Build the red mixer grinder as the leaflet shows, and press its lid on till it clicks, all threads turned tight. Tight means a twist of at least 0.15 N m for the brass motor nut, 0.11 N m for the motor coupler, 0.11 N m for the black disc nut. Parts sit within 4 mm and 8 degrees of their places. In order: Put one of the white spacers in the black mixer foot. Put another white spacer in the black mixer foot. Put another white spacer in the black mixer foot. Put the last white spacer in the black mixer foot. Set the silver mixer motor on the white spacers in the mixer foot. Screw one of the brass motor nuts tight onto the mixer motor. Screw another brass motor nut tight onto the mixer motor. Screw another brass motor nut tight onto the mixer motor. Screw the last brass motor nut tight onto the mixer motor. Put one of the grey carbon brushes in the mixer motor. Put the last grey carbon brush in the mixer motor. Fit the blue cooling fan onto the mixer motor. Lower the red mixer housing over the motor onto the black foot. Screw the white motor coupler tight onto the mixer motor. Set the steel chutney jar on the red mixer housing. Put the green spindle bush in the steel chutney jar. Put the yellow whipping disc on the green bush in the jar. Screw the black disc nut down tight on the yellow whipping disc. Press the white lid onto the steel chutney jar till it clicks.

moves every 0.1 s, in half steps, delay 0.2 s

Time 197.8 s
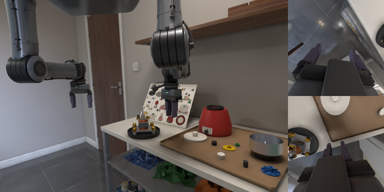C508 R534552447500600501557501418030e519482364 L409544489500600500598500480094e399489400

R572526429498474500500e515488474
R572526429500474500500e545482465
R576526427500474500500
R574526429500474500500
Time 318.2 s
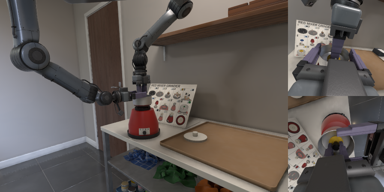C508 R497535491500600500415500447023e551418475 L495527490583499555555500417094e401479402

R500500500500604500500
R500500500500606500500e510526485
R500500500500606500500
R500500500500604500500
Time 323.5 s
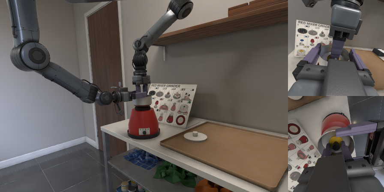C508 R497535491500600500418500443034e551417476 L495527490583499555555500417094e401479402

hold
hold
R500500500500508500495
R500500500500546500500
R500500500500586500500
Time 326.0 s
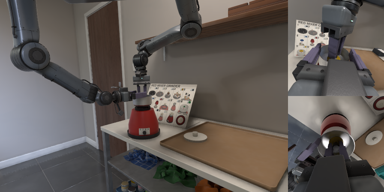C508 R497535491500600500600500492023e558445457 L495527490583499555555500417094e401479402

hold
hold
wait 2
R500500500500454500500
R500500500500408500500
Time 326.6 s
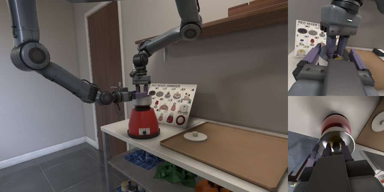C508 R497535491500600500594500465034e558447456 L495527490583499555555500417094e401479402

R500500500500394500500
R500500500500394500500e503474521
R500500500500392500500
R500500500500392500500
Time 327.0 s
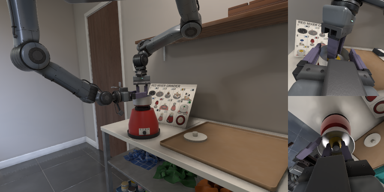C508 R497535491500600500598500519034e558444458 L495527490583499555555500417094e401479402

R498500498500392500500
R498500500500392500500
R500500500500392500500e497470520
R500500500500392500500
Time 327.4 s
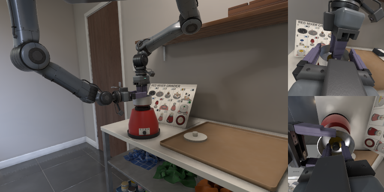C508 R497535491500600500544500590034e559438463 L495527490583499555555500417094e401479402

R500498500500394500500
R500500498500394500500
R500500500500392500500
R498500500500392500500e489470521
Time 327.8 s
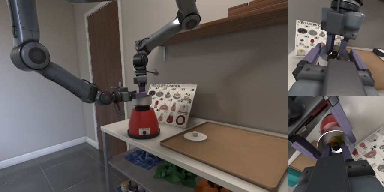C508 R497535491500600500475500597034e558433466 L495527490583499555555500417094e402479402

R498500500500392500500
R500500500500392500500
R500500500500392500500
R500500500500392500500e483466520
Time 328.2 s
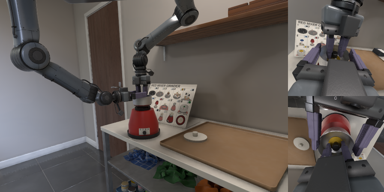C508 R497535491500600500412500547034e556427470 L495527490583499555555500417094e401479402

R500500498500392500500
R500498500500400500500
R500500500500438500500
R500500500
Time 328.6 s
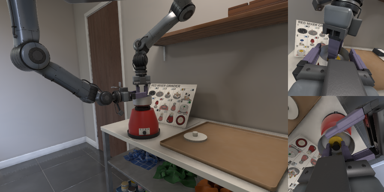C508 R497535491500600500405500468034e553420474 L495527490583499555555500417094e401479402

R500500498500498500500
hold
R500500500500500500485
hold
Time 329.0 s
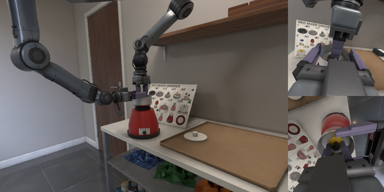C508 R497535491500600500418500443034e552418475 L495527490583499555555500417094e401479402

hold
hold
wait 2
R500500500500508500495
R500500500500542500500
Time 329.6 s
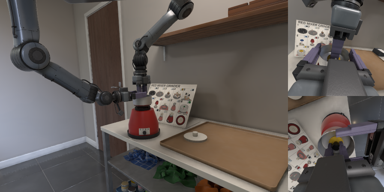C508 R497535491500600500418500443023e552418475 L495527490583499555555500417094e401479402

R500502498498580500500
R500502498498596500500
R500502498500598500500e514524486
R498502498500600500500
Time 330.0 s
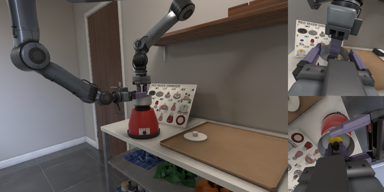C508 R497535491500600500404500472023e553421474 L495527490583499555555500417094e401479402

R498502498500600500500
R498502498500600500500
R498502498500600500500
R498502498500600500500e506524485
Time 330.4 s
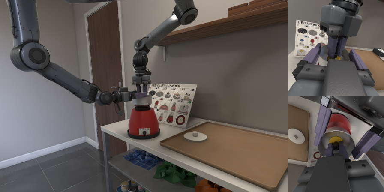C508 R497535491500600500411500545023e556427470 L495527490583499555555500417094e401479402

R498502498500600502500
R498506500500606502500
R498510500500612500500
R498510500500616500500
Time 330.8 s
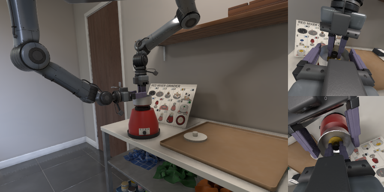C508 R497535491500600500467500594023e558432466 L495527490583499555555500417094e401479402

R498510498500616500500e503528480
R500510498500616500500e500526482
R500508498500618500500e501528480
R500506498500618500500e501528478
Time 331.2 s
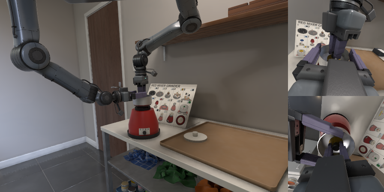C508 R497536491500600500549500587024e558439462 L495527490583499555555500417094e401479402

R500504500500618500500
R500504500500616500500
R498504500500608500500
R498504500500570500500
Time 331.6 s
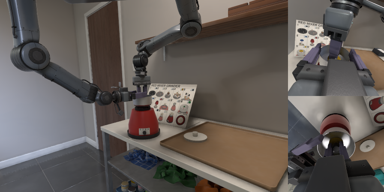C508 R497536491500600500599500517024e558445458 L495527490583499555555500417094e401479402

R498502498502526500500
hold
hold
L489498493
